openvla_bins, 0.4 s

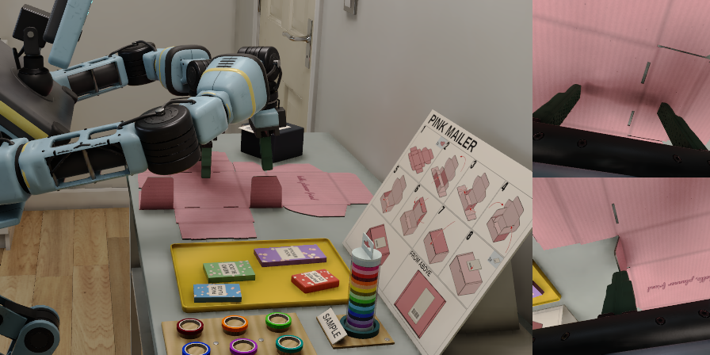R 2 -28 1597, 9 94 33, -16 -31 94, 0. L -144 -31 1790, -5 94 34, -16 -34 93, 110. Base. Camera 599, 5 -94 -33

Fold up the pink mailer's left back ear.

120 128 129 133 90 112 93 131 124 136 129 130 123 162 128 128 128
